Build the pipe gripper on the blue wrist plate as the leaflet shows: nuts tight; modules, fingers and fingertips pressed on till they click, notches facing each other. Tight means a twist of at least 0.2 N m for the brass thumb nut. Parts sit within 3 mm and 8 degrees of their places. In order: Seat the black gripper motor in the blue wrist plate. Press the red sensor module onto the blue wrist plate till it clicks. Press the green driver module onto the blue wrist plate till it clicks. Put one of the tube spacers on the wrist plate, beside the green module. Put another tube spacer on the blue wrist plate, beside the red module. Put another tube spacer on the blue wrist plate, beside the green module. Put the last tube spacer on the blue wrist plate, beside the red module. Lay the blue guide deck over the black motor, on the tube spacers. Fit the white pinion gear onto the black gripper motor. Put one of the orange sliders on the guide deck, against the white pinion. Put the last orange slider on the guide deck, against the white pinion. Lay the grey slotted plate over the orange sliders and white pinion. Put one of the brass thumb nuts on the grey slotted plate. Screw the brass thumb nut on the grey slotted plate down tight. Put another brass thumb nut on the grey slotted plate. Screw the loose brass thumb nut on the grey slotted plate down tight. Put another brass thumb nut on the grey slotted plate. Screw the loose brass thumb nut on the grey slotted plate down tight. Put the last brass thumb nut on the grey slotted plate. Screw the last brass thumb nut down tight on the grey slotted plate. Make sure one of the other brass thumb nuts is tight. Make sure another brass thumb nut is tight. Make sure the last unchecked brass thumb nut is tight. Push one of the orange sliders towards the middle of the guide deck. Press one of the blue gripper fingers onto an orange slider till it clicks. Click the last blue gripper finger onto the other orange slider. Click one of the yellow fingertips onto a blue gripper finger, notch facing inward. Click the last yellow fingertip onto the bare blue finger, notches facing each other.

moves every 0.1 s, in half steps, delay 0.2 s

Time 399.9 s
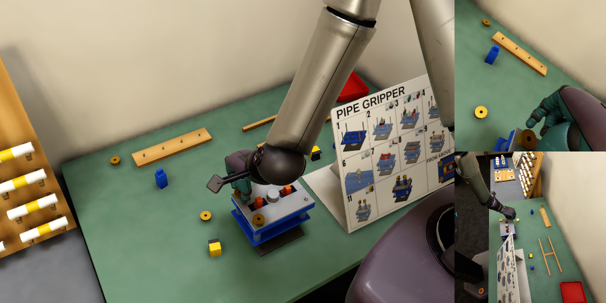C547 R508669380500600500451500587014t515527625i515568626m506543574r490540566l479539560e551538378

R505500502499516502500t500509497i501491497m500500498r500500498l500500498e494504499
R503500503499578502500t500510496i502488496m500500497r500500497
R501500503500616500500t500512496i502487496m500500497l501500497e421512467
R504498502500638500500t501517495i502484495m500500497r500500497
R504498500501646498500t504526491i504479492m500500497r500500497l501501498
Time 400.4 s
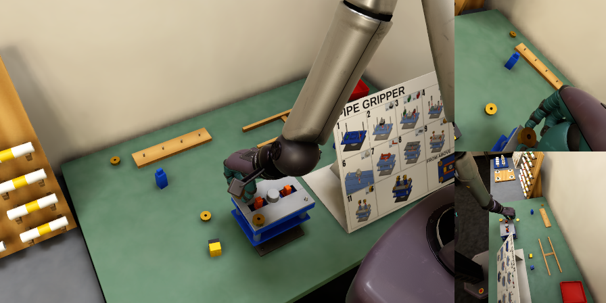C547 R508669380500600499437500578009t515529624i515564625m506543572r490540564l479539558e556537380

R505498498501650498500t505530488i504476490m500500497r500500497l500500498e435538488
R504498495501650498500m500500497r500500497l500500498
R503498497499652497500t507528490i502478491m500500497l500500498
R506498496498652499500t507526491i503480492m500500497r500501497l500501498
R504498495498652499500t507524492i503482493m500500497l500501498
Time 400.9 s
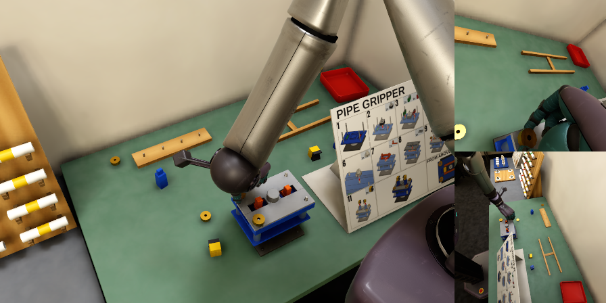C547 R508670380499600500537500593008t512530624i516562625m506543567r491540559l479540554e542542375

R503498497498650499500t507521493i502484494m500501498
R502498496498650499500t505519494i501486495r499501499l500501499
R501498498498646499500t503514496i500489497
R501498498498632499500t500505499i501496499r500501500
R503498499498608499500t498499500i501500500m500499501r501499501l500499501
